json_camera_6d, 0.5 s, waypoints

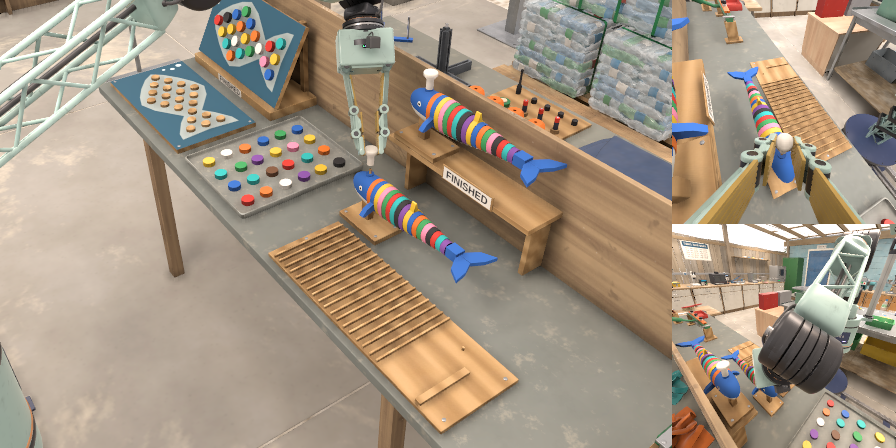R 74 -172 1519, 6 100 -1, -100 6 -7, 26. Base. Camera 1027, 0 -77 -63
{"arm": {"position": [0.074, -0.172, 1.519], "rotation": [0.069, -0.011, -0.998, -0.996, 0.060, -0.069], "gripper": 0.026}, "base": [0.000, 0.000, 0.000]}

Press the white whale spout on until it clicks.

{"arm": {"position": [0.074, -0.157, 1.530], "rotation": [0.052, 0.003, -0.999, -0.995, 0.081, -0.052], "gripper": 0.000}, "base": [0.000, 0.000, 0.000]}
